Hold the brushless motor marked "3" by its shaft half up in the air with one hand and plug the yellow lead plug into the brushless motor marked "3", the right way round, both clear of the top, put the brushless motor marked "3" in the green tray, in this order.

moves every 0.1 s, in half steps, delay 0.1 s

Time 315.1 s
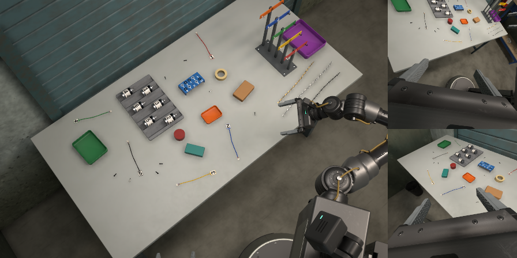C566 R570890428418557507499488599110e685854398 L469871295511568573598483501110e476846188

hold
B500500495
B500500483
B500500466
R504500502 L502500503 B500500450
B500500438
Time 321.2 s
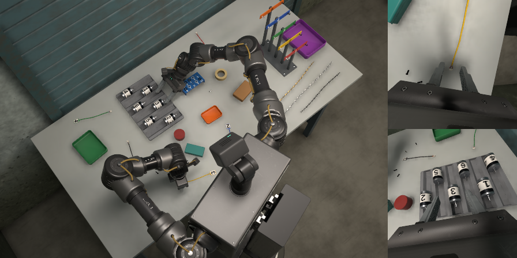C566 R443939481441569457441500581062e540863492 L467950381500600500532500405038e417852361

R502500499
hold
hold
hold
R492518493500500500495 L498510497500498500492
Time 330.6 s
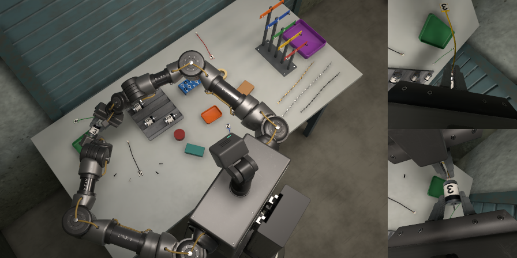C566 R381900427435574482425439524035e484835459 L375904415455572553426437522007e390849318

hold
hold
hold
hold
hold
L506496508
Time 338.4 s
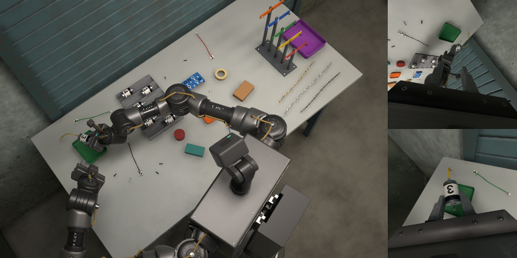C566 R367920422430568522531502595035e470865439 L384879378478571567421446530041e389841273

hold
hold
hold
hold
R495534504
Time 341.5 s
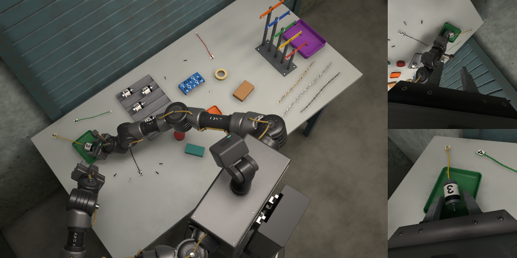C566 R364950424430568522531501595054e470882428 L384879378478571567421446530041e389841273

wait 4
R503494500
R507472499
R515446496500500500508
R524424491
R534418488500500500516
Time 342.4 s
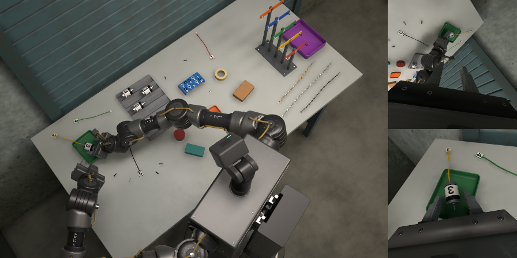C566 R365946423430568523531501595054e470879432 L384879378478571567421446530041e389841273

R537418489
R535432490
R521458494
hold
R500498500
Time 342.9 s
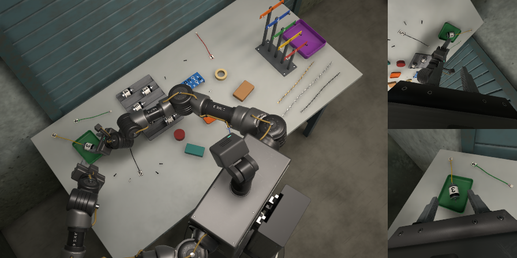C566 R373929421430567523531501595070e473872443 L384879378478571567421446530041e389841273

hold
hold
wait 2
R502500499
R502502499
hold
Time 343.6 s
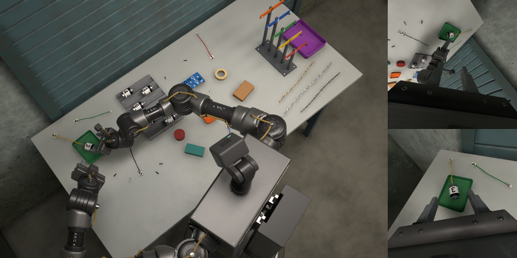C566 R373929421430568523531501595070e473871443 L384879378478571567421446530041e389841273

hold
hold
hold
hold
hold
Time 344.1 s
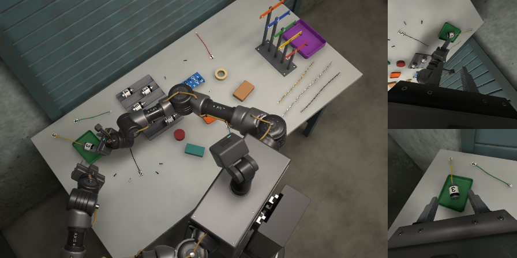C566 R373929421430568523531501595070e473872443 L384879378478571567421446530041e389841273

hold
hold
hold
hold
hold
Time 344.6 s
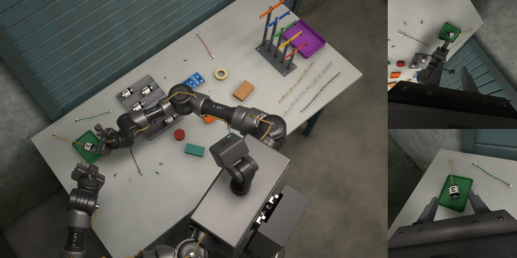C566 R373929421430568523531501595070e473872443 L384879378478571567421446530041e389841273

done
